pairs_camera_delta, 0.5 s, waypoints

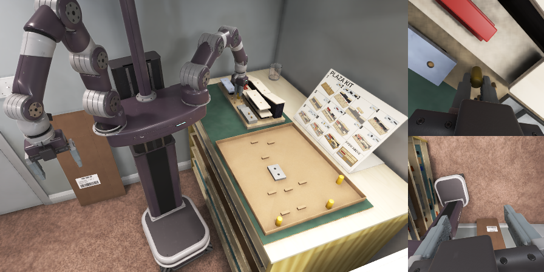R -438 97 759, 2 75 66, -88 33 -35, 94. L 220 -272 1576, 3 75 67, 72 45 -53, 20. Base. Camera 919, -2 -75 -66

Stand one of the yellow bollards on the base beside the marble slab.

R: position x=+0 y=+0 z=+0 rotation rx=+0.1 ry=+0.0 rz=+0.0 | L: position x=+0 y=+1 z=+0 rotation rx=-0.1 ry=-0.4 rz=+0.4 grip=+15 | base forward=+0 left=+0 turn_left=+0.0
